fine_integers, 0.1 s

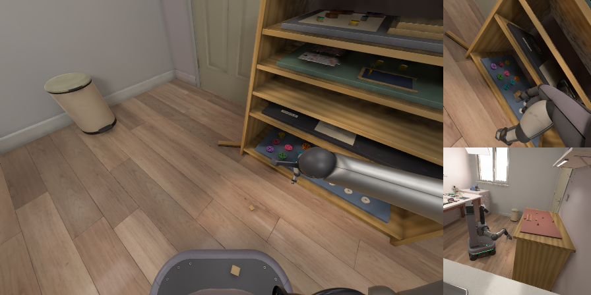R 422 -258 360, -2 -3 -100, 86 -52 0, 39, tips 13 4 105, 13 75 106, 5 37 62, -8 34 55. Base. Head 0 48. Camera 129 -1 817, 67 0 -74, 0 -100 0
42189,-25786,36019,27196,15380,-511,3944,1281,364,10456,1292,7462,10561,549,3674,6211,-844,3372,5535,0,0,0,-4,8366

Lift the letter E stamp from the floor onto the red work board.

42243,-24941,33863,27412,14698,-1262,3398,1281,763,10456,1292,7062,10561,549,3686,6177,-842,3374,5543,-21,-6,0,-4,8370
